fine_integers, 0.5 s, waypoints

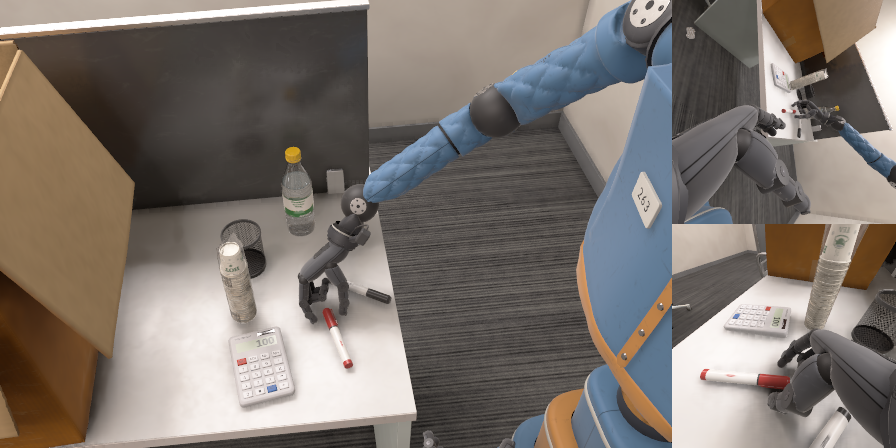R 528 -273 18, -13 50 -85, 99 1 -14, 25, tips 17 17 124, 26 75 125, 6 44 75, -13 40 67. L 341 70 110, -36 -93 11, -82 37 43, 96, tips 17 13 122, 29 -106 124, 6 -107 125, -18 -107 121. Camera 530 502 1004, -3 -72 -70, -100 8 -5
52772,-27345,1829,-18998,-18398,-3720,2514,1704,1746,12381,2602,7450,12536,560,4370,7457,-1309,4016,6717,34105,7047,11021,10971,-10107,6076,9600,1685,1262,12197,2906,-10595,12350,560,-10687,12460,-1800,-10704,12098

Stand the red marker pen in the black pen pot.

52794,-27139,1429,-19032,-18417,-3707,1778,1705,2246,12381,2599,6808,12524,560,4370,7469,-1321,4030,6614,34069,7098,11045,10972,-10112,6078,9600,1683,1261,12197,2905,-10594,12350,560,-10685,12460,-1800,-10705,12098
